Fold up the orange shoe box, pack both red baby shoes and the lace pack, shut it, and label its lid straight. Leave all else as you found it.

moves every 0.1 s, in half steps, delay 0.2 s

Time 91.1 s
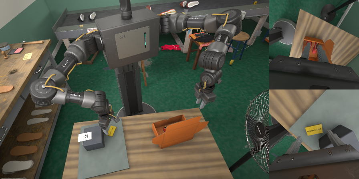C546 R444714377500600500471500404088e393613363 L577674383500600500526500403026e605583433

R500550500
R500544500
R500534500e507518500
R500520500
hold
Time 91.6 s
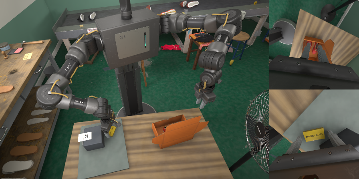C546 R444725377500600500471500404088e395621364 L577674383500600500526500403026e605583433

hold
hold
R500500500500500500496
hold
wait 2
R501498502500500500496
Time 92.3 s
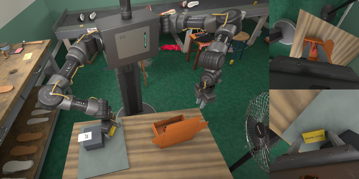C546 R444726377500600500471500404088e395621363 L577674383500600500526500403026e605583433

hold
R500500500500500500496
hold
R498500501500500500496
hold
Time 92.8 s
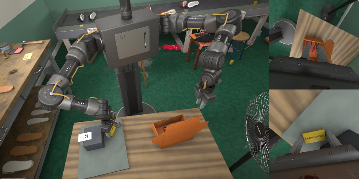C546 R444726377500600500471500404076e395621363 L577674383500600500526500403026e605583433

R500500500500500500496
hold
R500500500500500500496
hold
hold
hold
